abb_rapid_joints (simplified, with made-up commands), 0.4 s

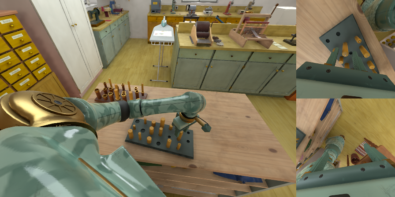R joints 142 74 -119 125 -111 121 -172, 329 -336 368, 0 1 -100, 0 -100 -1, 110. L joints 41 27 -48 103 99 -137 0, 420 157 92, -1 0 -100, -97 24 1, 42. Torso joints 432. Base. Camera 95 58 613, 50 51 -70, 71 -70 0
T_ROB_R: MoveAbsJ [141.9,74.3,-118.6,125.4,-110.5,121.0,-172.1], v10, fine, tool0;
T_ROB_R: g_MoveTo 110.0;
T_ROB_L: MoveAbsJ [40.8,27.2,-48.4,103.0,99.0,-137.1,-0.4], v10, fine, tool0;
T_ROB_L: g_MoveTo 42.3;
Set_torso [432.4];
Set_base [0.0,0.0,0.0];

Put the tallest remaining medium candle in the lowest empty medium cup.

T_ROB_L: MoveAbsJ [39.4,26.3,-47.1,102.6,97.4,-137.4,-1.5], v20, fine, tool0;
Set_base [0.0,0.2,0.0];
